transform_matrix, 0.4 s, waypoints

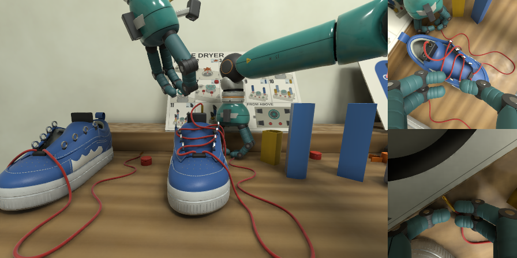R 638 -103 1, 0 0 -100, -55 -84 0, 5, tips 0 -12 129, 12 11 130, -12 10 130. L 487 18 165, 25 -34 -91, -89 -46 -7, 18, tips 0 18 130, 12 -17 131, -12 -17 131. Base. Head 0 10. Camera 187 0 158, 98 0 -17, 0 -100 0
right matrix: 0.837 -0.547 -0.002 0.638 -0.547 -0.837 -0.001 -0.103 -0.001 0.001 -1.000 0.001; gripper: 0.005; thumb: 0.000 -0.012 0.129; index: 0.012 0.011 0.130; middle: -0.012 0.010 0.130
left matrix: 0.392 -0.886 0.247 0.487 -0.822 -0.458 -0.339 0.018 0.413 -0.070 -0.908 0.165; gripper: 0.018; thumb: 0.000 0.018 0.130; index: 0.012 -0.017 0.131; middle: -0.012 -0.017 0.131
base: 0.000 0.000 0.000
head: 0.000 0.175

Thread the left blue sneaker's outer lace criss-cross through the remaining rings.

right matrix: 0.837 -0.547 0.000 0.638 -0.547 -0.837 0.000 -0.103 0.000 0.000 -1.000 -0.003; gripper: 0.006; index: 0.012 0.011 0.131; middle: -0.012 0.011 0.131
left matrix: 0.519 -0.820 0.241 0.487 -0.748 -0.572 -0.337 0.018 0.414 -0.006 -0.910 0.165; index: 0.012 -0.017 0.130; middle: -0.012 -0.017 0.130
head: 0.002 0.175
